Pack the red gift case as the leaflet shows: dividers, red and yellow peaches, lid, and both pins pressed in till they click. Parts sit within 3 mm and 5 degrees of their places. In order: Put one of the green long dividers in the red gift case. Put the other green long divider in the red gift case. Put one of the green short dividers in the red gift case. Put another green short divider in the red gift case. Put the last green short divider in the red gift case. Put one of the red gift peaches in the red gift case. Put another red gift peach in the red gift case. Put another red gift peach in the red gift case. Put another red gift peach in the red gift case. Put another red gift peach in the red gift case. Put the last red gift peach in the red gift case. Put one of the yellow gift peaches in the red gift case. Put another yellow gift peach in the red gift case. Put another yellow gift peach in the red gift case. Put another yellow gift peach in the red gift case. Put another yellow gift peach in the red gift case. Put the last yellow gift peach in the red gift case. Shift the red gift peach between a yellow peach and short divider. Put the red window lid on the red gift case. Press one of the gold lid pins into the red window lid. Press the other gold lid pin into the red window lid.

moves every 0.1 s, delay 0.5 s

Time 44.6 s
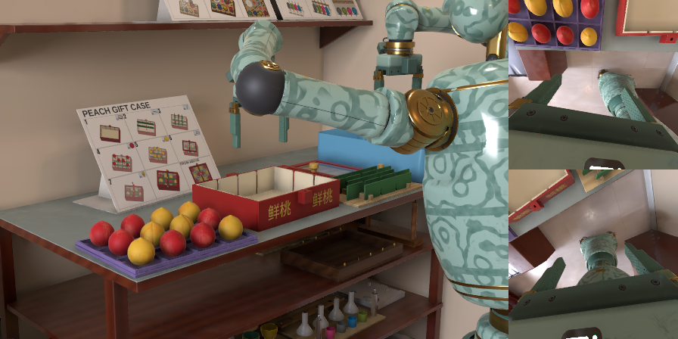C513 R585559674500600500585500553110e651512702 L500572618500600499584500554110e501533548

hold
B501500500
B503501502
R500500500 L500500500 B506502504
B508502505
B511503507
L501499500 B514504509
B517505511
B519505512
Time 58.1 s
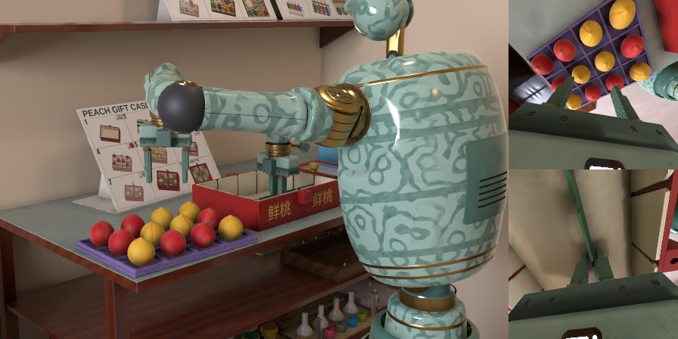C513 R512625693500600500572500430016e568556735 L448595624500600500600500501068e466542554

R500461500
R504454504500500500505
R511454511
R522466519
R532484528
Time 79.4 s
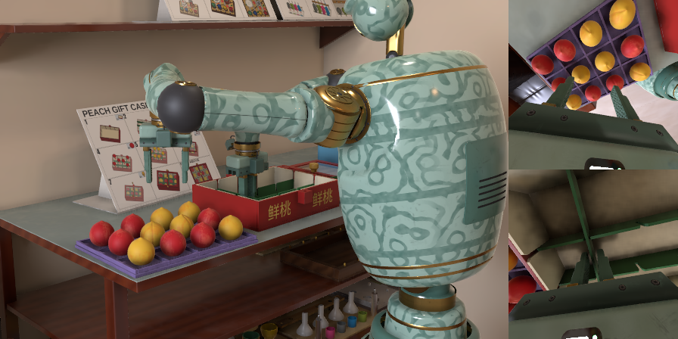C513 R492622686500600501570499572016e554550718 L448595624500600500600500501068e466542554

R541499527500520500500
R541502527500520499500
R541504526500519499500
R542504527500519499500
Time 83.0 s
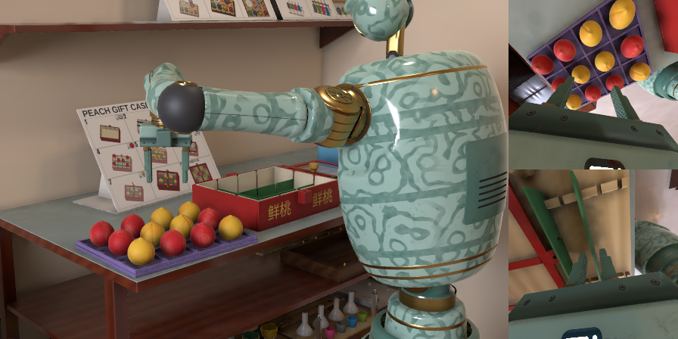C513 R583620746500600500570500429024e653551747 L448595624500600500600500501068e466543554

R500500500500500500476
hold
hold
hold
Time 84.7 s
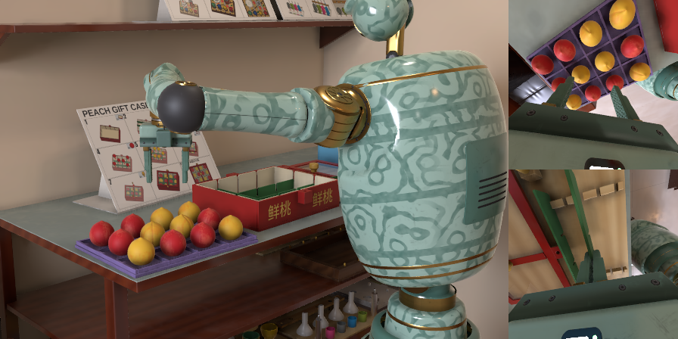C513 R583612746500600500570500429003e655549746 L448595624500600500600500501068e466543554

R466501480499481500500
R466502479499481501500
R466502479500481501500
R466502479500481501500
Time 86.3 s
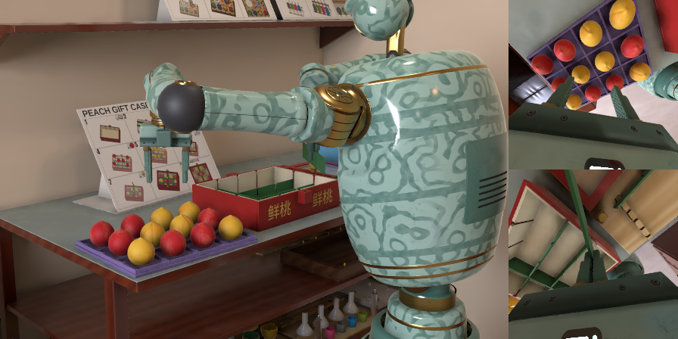C513 R536601718501600500598499521003e598538751 L448595624500600500600500501068e466542554

R468502480500482501500
R473501484500485500500
R480500488500489500500
R490500494500494501500
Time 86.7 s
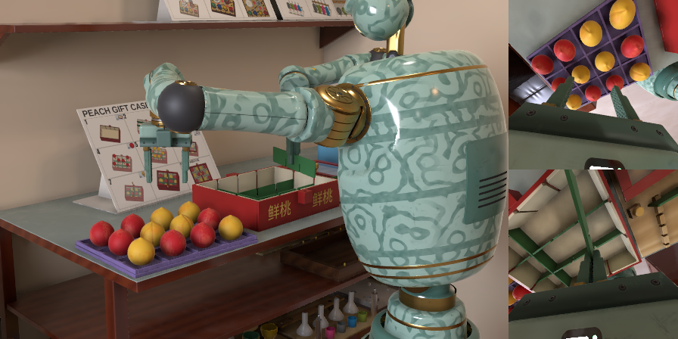C513 R521602709501600500588499547003e583538744 L448595624500600500600500501068e466542554

hold
hold
hold
R501501499499500499500
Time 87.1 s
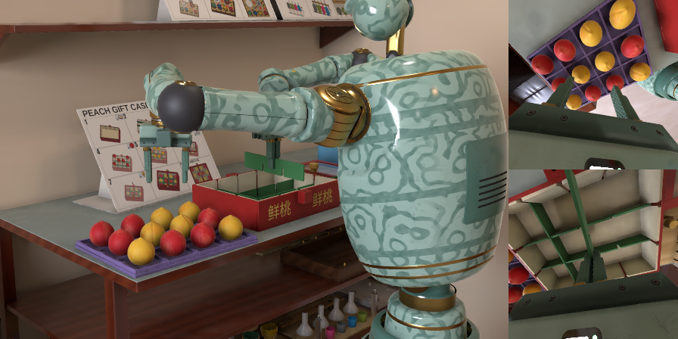C513 R509603702501600500575499566003e570538735 L448595624500600500600500501068e466542554

R501504499498500498500
R501506500497501497500
R501507500
R501508500498500498500
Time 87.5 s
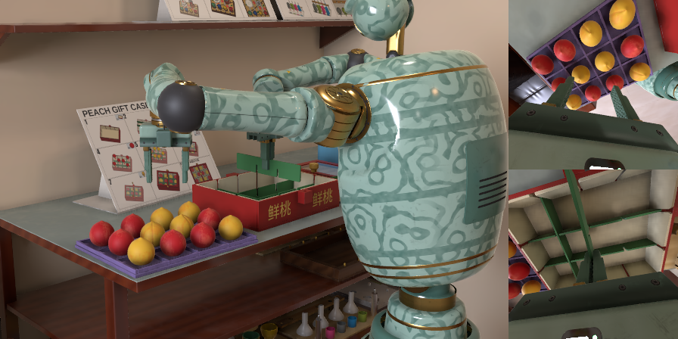C513 R505603699500600500570500572003e568538733 L448595624500600500600500501068e466542554

R500508500
R499506500
R499504500501500501500
R500503500502500503500
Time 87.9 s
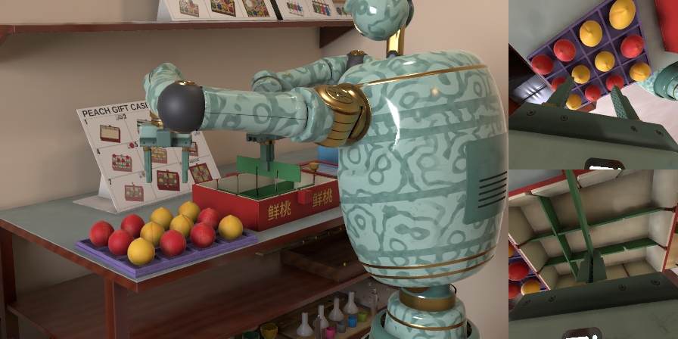C513 R505605699503600498570500571003e567539733 L448595624500600500600500501068e466542554

R500504500503500504500
R501505500503500503500
R501506499
R501510499
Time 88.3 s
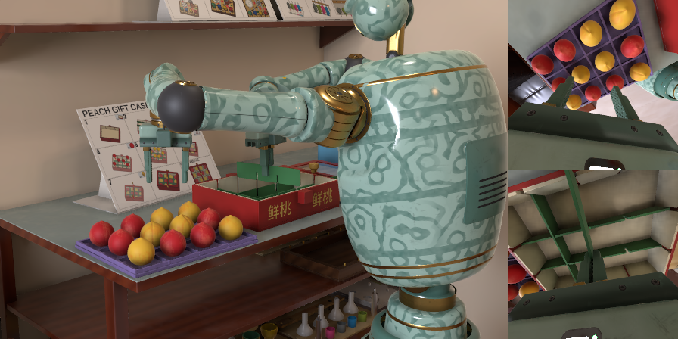C513 R505608699505600496570500571003e566542733 L448595624500600500600500501068e466542554

R501515499
R501519500
R500522500
R500521500
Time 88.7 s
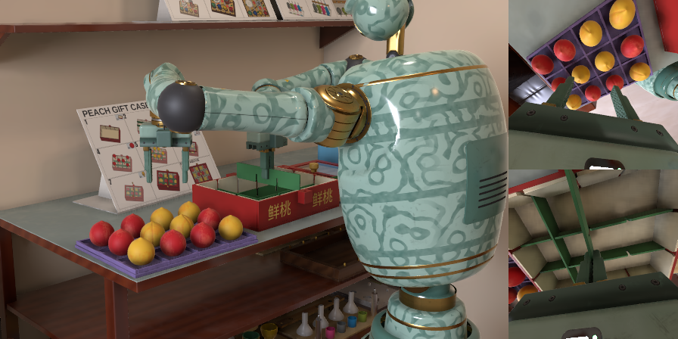C513 R505610699501600500570500571003e567542734 L448595624500600500600500501068e466542554

R501518499
R501514499
R501509500
R500504500
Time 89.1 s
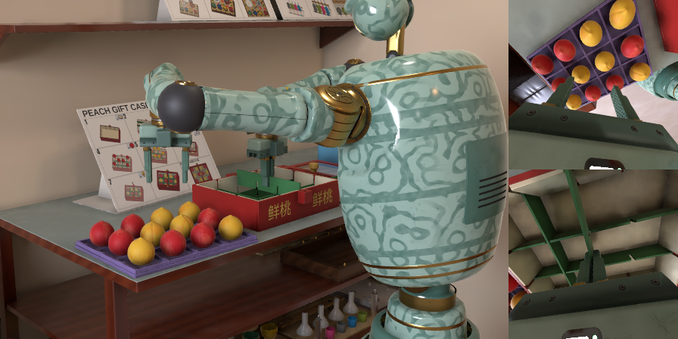C513 R505616699501600500570500571003e566546734 L448595624500600500600500501068e466542554

hold
hold
R501500500500500500500
hold
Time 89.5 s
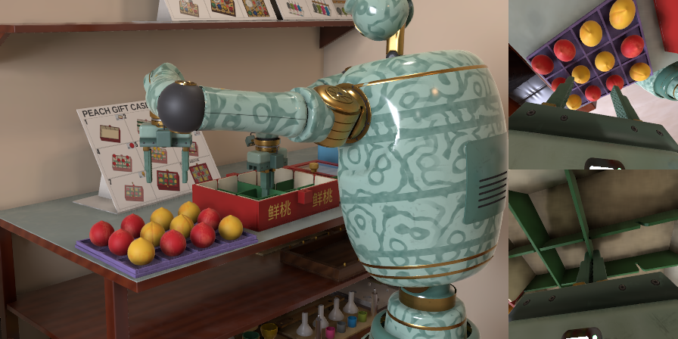C513 R505624699501600500570500571003e566550733 L448595624500600500600500501068e466542554

hold
R501500499500500500513
hold
hold
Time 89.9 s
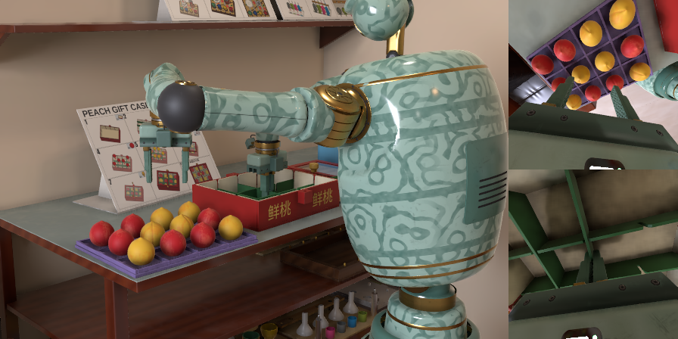C513 R505625699500600500570500571003e566551733 L448595624500600500600500501068e466542554

R500499500
R500498500
R500491500
R501482500
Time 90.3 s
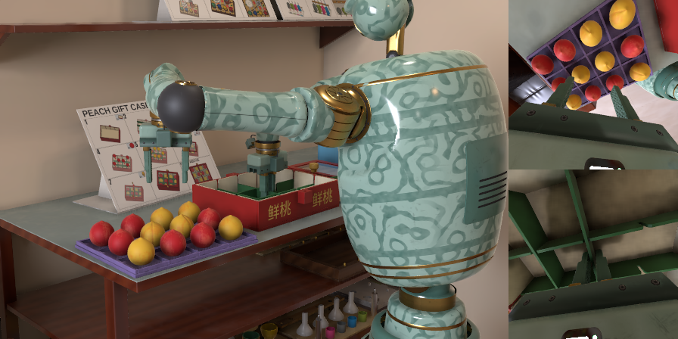C513 R505625699500600500570500572012e566551733 L448595624500600500600500501068e466542554

R501468500
R501458500500502500508
R504456503500508500500
R509462508500514499500
R518475515500518499500
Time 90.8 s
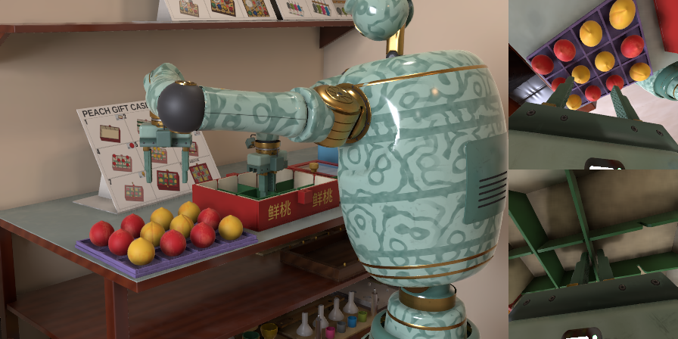C513 R505624699500600500570500572016e566550733 L448595624500600500600500501068e466542554

R525487521500519500500
R529496524500519500500
R530501526500520500500
R529504525500519499500
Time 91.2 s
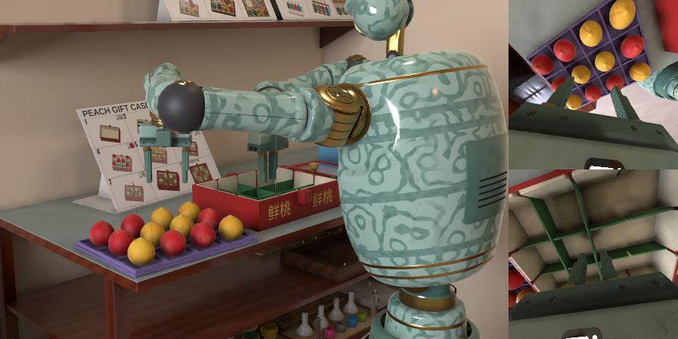C513 R506609700500600500573500568024e568541734 L448595624500600500600500501068e466542554

R530504525500519499500
R530503525500519500500
R530503526500519500500
R530503526500519499500
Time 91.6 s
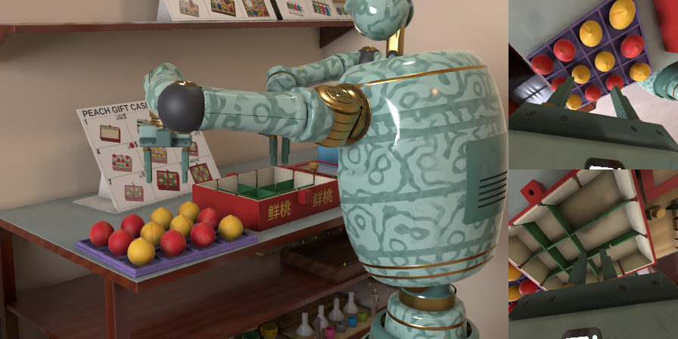C513 R515602708500600500589500546024e578537741 L448595624500600500600500501068e466542554

R530503525500519499500
R530503525500519500500
R531503525500519500500
R530503525500519499500
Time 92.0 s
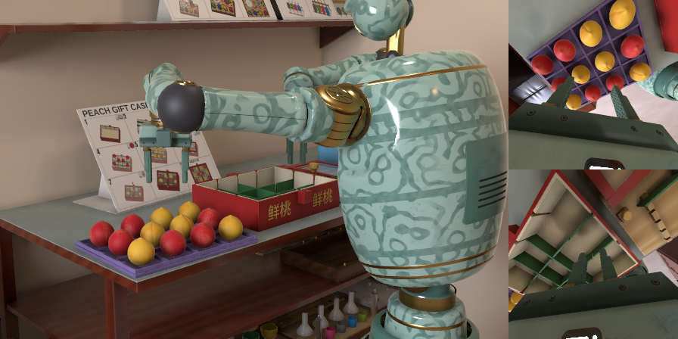C513 R527604718500600500598500520024e592538748 L448595624500600500600500501068e466542554

R530503525500519499500
R529503525500518500500
R530504526501519500500
R530504526501519500500
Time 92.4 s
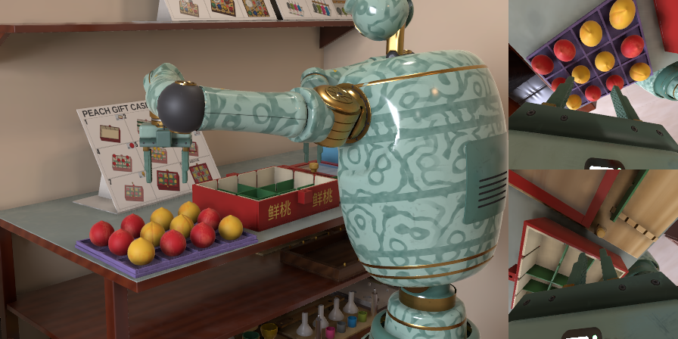C513 R539605729500600500600500493024e607540753 L448595624500600500600500501068e466542554

R530503525500519499500
R530503525500519499500
R529503524500518500500
R524502520500515500500
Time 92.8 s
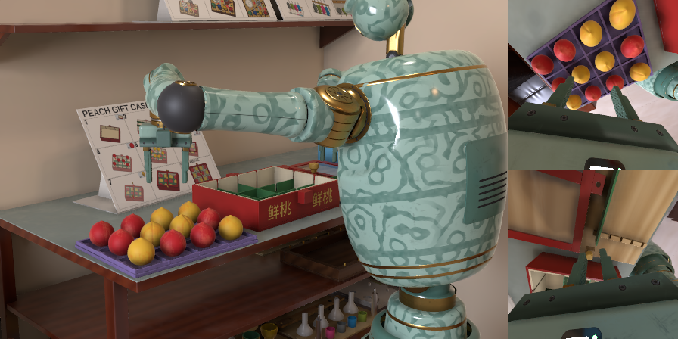C513 R552607740500600500594500466024e622542754 L448595624500600500600500501068e466542554

R517501515501511500500
R509501508
R503500502500502499500
hold
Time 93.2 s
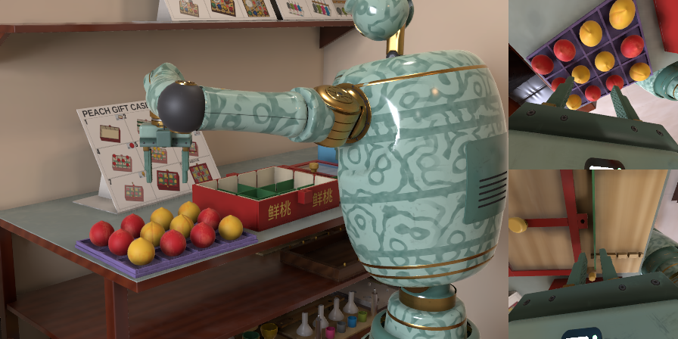C513 R564608750500600500581500441024e636544753 L448595624500600500600500501068e466542554

R500499500500500500500
R500501500
R500507499
R500515499
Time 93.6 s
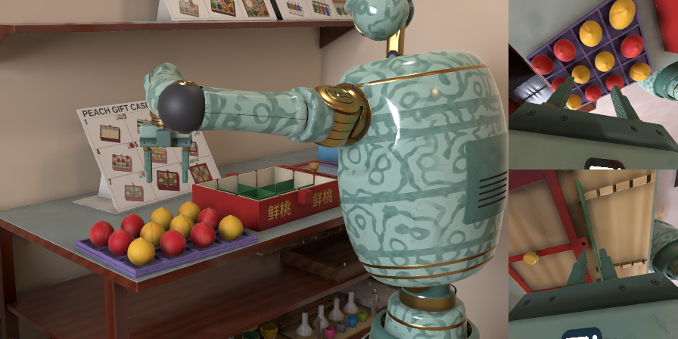C513 R572609757499600500570501429024e643546751 L448595624500600500600500501068e466542554

R500522499500500499500
R500525500
R500525500
R500521500
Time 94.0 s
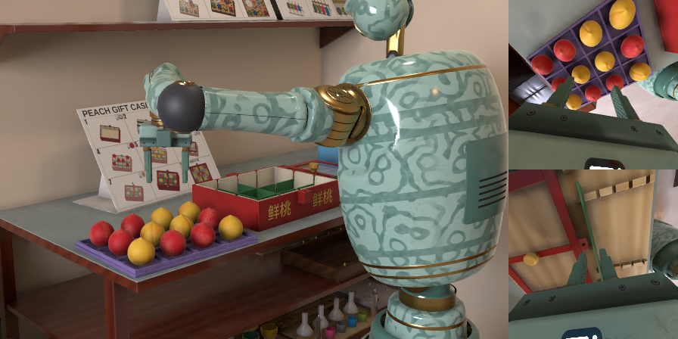C513 R572609757500600500570500429024e643546751 L448595624500600500600500501068e466542554

R501516499
R501510499
R501505500
R500501500
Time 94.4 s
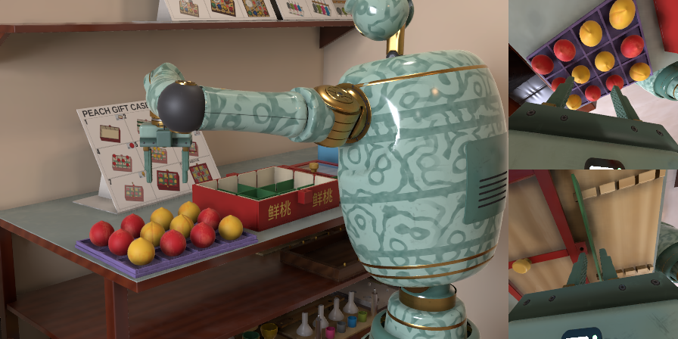C513 R572618757501600500570499429024e642549752 L448595624500600500600500501068e466542554

hold
R500499500500500500476
hold
hold
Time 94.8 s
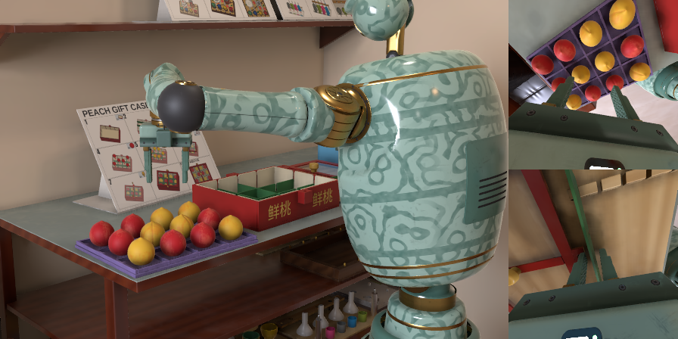C513 R572625757501600500570499429024e641552752 L448595624500600500600500501068e466542554

hold
hold
hold
hold
hold
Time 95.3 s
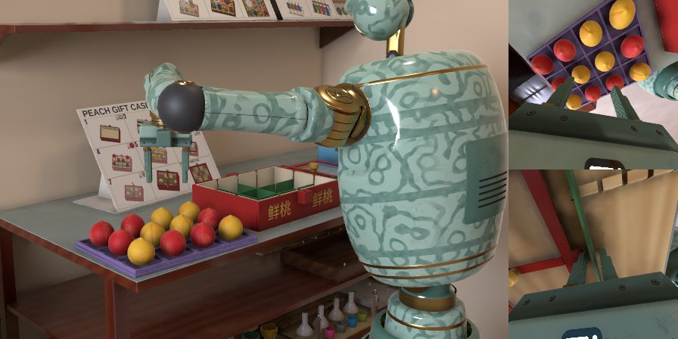C513 R572625757501600500570499429024e641552752 L448595624500600500600500501068e466542554

R500492499
R500483499
R500474500
R500468500
R500464500
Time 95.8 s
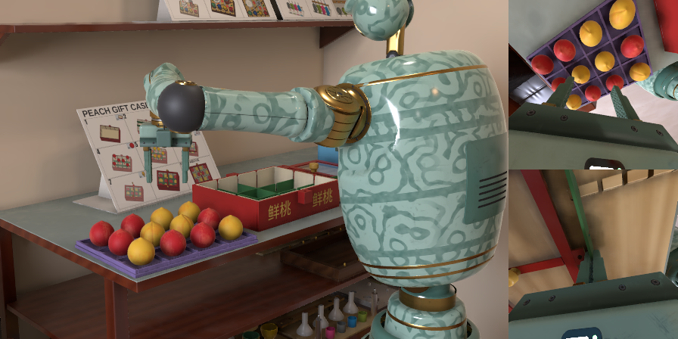C513 R572625757501600500570499429003e641552752 L448595624500600500600500501068e466542554

R500465499500499500500
R498466498500493500500
R495470495500486499500
R488478490500482499500
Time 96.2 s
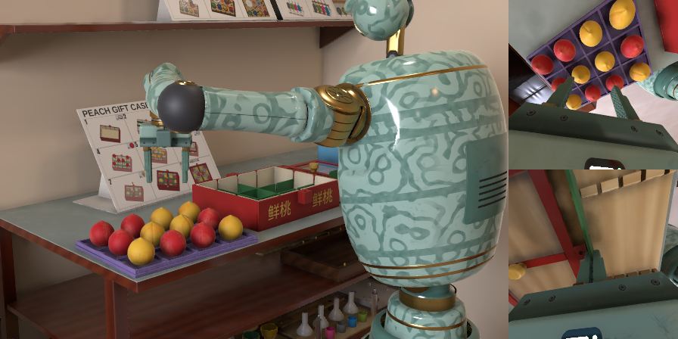C513 R572619757501600500570500429003e642550752 L448595624500600500600500501068e466542554

R482487485500480500500
R478495481500481500500
R477499480499481500500
R476501480499481500500
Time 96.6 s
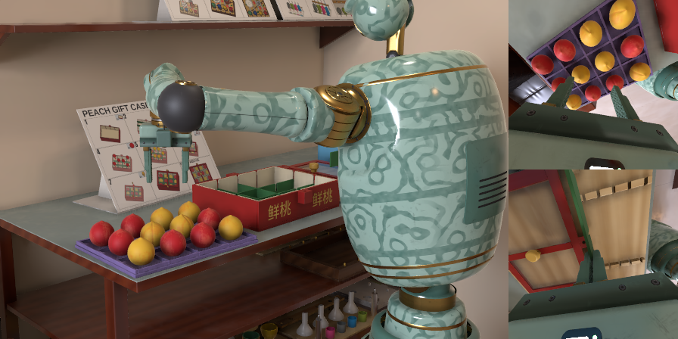C513 R571605757500600500573500431003e643545751 L448595624500600500600500501068e466542554

R477502480500481501500
R477503480500482501500
R477502480499482500500
R477502480499481500500
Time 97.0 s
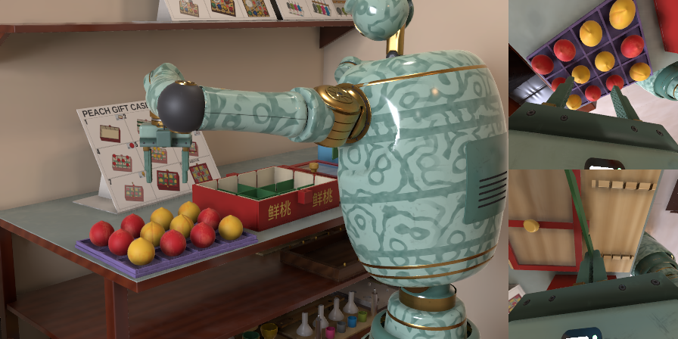C513 R566599752501600501587499450003e636541752 L448595624500600500600500501068e466542554

R477502480500481501500
R477502480500481501500
R477501481500481500500
R476502480500481500500
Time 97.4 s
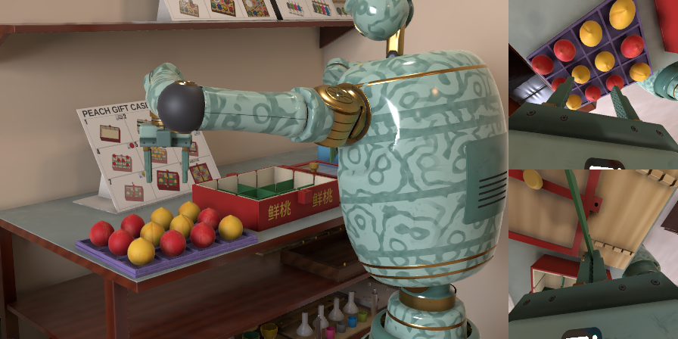C513 R556599744501600501597499476003e625540754 L448595624500600500600500501068e466542554

R476502480500481500500
R478502480499482501500
R478501481499482501500
R477502480500481501500
